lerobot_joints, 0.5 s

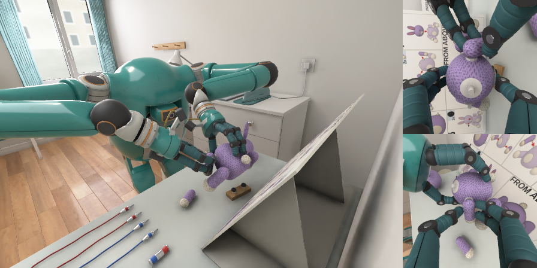R joints 93 82 -63 117 -70 35 -116, 529 -90 127, 29 75 -59, 95 -32 6, 20, tips 0 -20 146, 12 17 147, -12 16 147. L joints 114 43 -79 121 -144 88 -77, 552 -29 117, 80 -16 -58, -59 -1 -81, 75, tips 0 48 145, 12 -44 147, -12 -45 146. Torso joints 381. Base. Camera 855 -341 380, -74 54 -40, 61 79 -5
{"right_j1.pos": 93.2, "right_j2.pos": 82.5, "right_j3.pos": -62.9, "right_j4.pos": 116.8, "right_j5.pos": -69.9, "right_j6.pos": 34.7, "right_j7.pos": -115.5, "right_grip.pos": 16, "right_thumb_x.pos": 0.0, "right_thumb_y.pos": -20.1, "right_thumb_z.pos": 145.7, "right_index_x.pos": 11.5, "right_index_y.pos": 17.3, "right_index_z.pos": 146.8, "right_middle_x.pos": -11.5, "right_middle_y.pos": 16.2, "right_middle_z.pos": 146.7, "left_j1.pos": 114.3, "left_j2.pos": 42.7, "left_j3.pos": -79.0, "left_j4.pos": 121.0, "left_j5.pos": -143.5, "left_j6.pos": 88.3, "left_j7.pos": -77.4, "left_grip.pos": 60, "left_thumb_x.pos": 0.0, "left_thumb_y.pos": 47.6, "left_thumb_z.pos": 145.4, "left_index_x.pos": 11.5, "left_index_y.pos": -43.9, "left_index_z.pos": 146.5, "left_middle_x.pos": -11.5, "left_middle_y.pos": -45.4, "left_middle_z.pos": 146.2, "t1.pos": 381.4, "forward.pos": 0.0, "left.pos": 0.0, "turn_left.pos": 0.0}

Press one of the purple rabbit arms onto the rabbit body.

{"right_j1.pos": 91.1, "right_j2.pos": 86.1, "right_j3.pos": -60.3, "right_j4.pos": 117.5, "right_j5.pos": -64.5, "right_j6.pos": 37.3, "right_j7.pos": -121.2, "right_grip.pos": 35, "right_thumb_x.pos": 0.0, "right_thumb_y.pos": -32.1, "right_thumb_z.pos": 145.7, "right_index_x.pos": 11.5, "right_index_y.pos": 29.7, "right_index_z.pos": 146.8, "right_middle_x.pos": -11.5, "right_middle_y.pos": 30.5, "right_middle_z.pos": 146.7, "left_j1.pos": 114.2, "left_j2.pos": 42.8, "left_j3.pos": -78.4, "left_j4.pos": 120.7, "left_j5.pos": -142.7, "left_j6.pos": 88.2, "left_j7.pos": -77.0, "left_grip.pos": 48, "left_thumb_x.pos": 0.0, "left_thumb_y.pos": 19.7, "left_thumb_z.pos": 141.5, "left_index_x.pos": 11.5, "left_index_y.pos": -21.5, "left_index_z.pos": 143.5, "left_middle_x.pos": -11.5, "left_middle_y.pos": -23.2, "left_middle_z.pos": 143.5, "t1.pos": 381.5, "forward.pos": 0.0, "left.pos": 0.0, "turn_left.pos": 0.0}
